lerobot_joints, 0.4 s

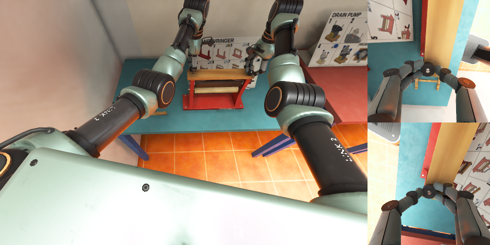R joints 70 -3 39 -1 -110 -28, 691 -207 256, -1 0 -100, 86 51 -1, 19, tips 0 -19 145, 12 17 147, -12 17 146. L joints 67 -17 44 -6 -112 28, 664 73 257, -1 -1 -100, -97 -25 1, 20, tips 0 19 146, 12 -18 146, -12 -19 146. Torso joints 749. Base. Camera 121 12 692, 47 9 -88, 19 -98 0
{"right_j1.pos": 70.1, "right_j2.pos": -2.9, "right_j3.pos": 39.3, "right_j4.pos": -0.8, "right_j5.pos": -109.8, "right_j6.pos": -28.3, "right_grip.pos": 15, "right_thumb_x.pos": 0.0, "right_thumb_y.pos": -19.1, "right_thumb_z.pos": 144.9, "right_index_x.pos": 11.5, "right_index_y.pos": 17.1, "right_index_z.pos": 146.6, "right_middle_x.pos": -11.5, "right_middle_y.pos": 17.0, "right_middle_z.pos": 146.3, "left_j1.pos": 67.2, "left_j2.pos": -16.6, "left_j3.pos": 43.6, "left_j4.pos": -6.3, "left_j5.pos": -111.7, "left_j6.pos": 27.8, "left_grip.pos": 16, "left_thumb_x.pos": 0.0, "left_thumb_y.pos": 19.2, "left_thumb_z.pos": 145.6, "left_index_x.pos": 11.5, "left_index_y.pos": -17.8, "left_index_z.pos": 146.3, "left_middle_x.pos": -11.5, "left_middle_y.pos": -18.6, "left_middle_z.pos": 146.2, "t1.pos": 748.7, "forward.pos": 0.0, "left.pos": 0.0, "turn_left.pos": 0.0}

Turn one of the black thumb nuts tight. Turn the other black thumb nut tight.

{"right_j1.pos": 69.3, "right_j2.pos": -2.9, "right_j3.pos": 41.0, "right_j4.pos": -0.8, "right_j5.pos": -110.5, "right_j6.pos": 23.8, "right_grip.pos": 3, "right_thumb_x.pos": 0.0, "right_thumb_y.pos": -6.3, "right_thumb_z.pos": 140.2, "right_index_x.pos": 11.5, "right_index_y.pos": 4.6, "right_index_z.pos": 142.4, "right_middle_x.pos": -11.5, "right_middle_y.pos": 6.3, "right_middle_z.pos": 142.6, "left_j1.pos": 66.9, "left_j2.pos": -16.7, "left_j3.pos": 44.0, "left_j4.pos": -7.0, "left_j5.pos": -111.8, "left_j6.pos": -24.3, "left_grip.pos": 4, "left_thumb_x.pos": 0.0, "left_thumb_y.pos": 2.7, "left_thumb_z.pos": 139.0, "left_index_x.pos": 11.5, "left_index_y.pos": -7.8, "left_index_z.pos": 143.2, "left_middle_x.pos": -11.5, "left_middle_y.pos": -8.1, "left_middle_z.pos": 142.8, "t1.pos": 748.8, "forward.pos": 0.2, "left.pos": -0.2, "turn_left.pos": 0.0}
